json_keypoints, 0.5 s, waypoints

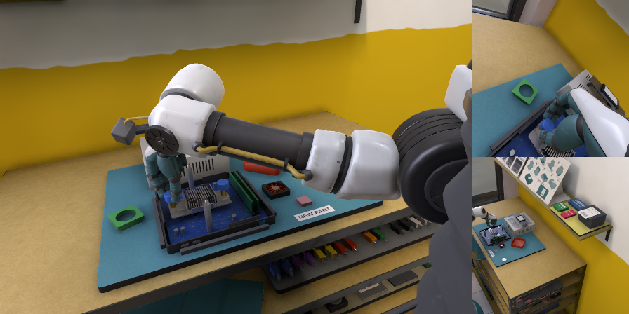R 503 -296 69, -1 0 -100, 85 -52 -1, 17, tips 16 29 125, 24 61 125, 6 62 125, -10 42 57, -22 42 52. Base. Camera 234 118 356, 28 -86 -42, -96 -27 -7
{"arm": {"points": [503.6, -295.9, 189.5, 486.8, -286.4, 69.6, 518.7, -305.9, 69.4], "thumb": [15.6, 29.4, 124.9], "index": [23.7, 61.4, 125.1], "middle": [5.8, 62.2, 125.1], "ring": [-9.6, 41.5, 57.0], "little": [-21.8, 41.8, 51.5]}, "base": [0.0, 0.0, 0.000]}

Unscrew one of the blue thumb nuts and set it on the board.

{"arm": {"points": [502.9, -296.4, 190.0, 493.7, -302.6, 70.0, 512.3, -290.5, 70.1], "thumb": [15.8, 45.5, 119.9], "index": [22.6, 55.1, 123.1], "middle": [5.7, 56.6, 123.0], "ring": [-10.6, 42.9, 55.7], "little": [-21.4, 41.3, 51.9]}, "base": [-0.1, 0.0, 0.000]}
